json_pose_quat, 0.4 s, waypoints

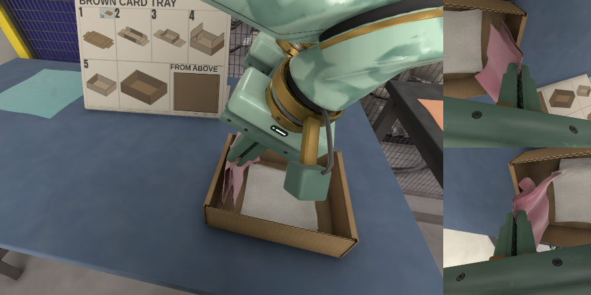R 568 38 148, -14 44 -89, -4 -90 -44, 3. L 473 39 147, 20 43 -88, 4 90 44, 3. Base. Head 12 44. Camera 255 18 374, 70 15 -70, 21 -98 0
{"right": {"position": [0.568, 0.038, 0.148], "rotation": [0.228, -0.971, 0.002, 0.072], "gripper": 0.003}, "left": {"position": [0.473, 0.039, 0.147], "rotation": [0.095, 0.042, 0.969, 0.224], "gripper": 0.003}, "base": [0.000, 0.000, 0.000], "head": [0.211, 0.769]}

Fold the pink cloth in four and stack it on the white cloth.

{"right": {"position": [0.568, 0.026, 0.131], "rotation": [0.235, -0.969, 0.001, 0.072], "gripper": 0.006}, "left": {"position": [0.473, 0.027, 0.130], "rotation": [0.096, 0.043, 0.968, 0.229], "gripper": 0.000}}
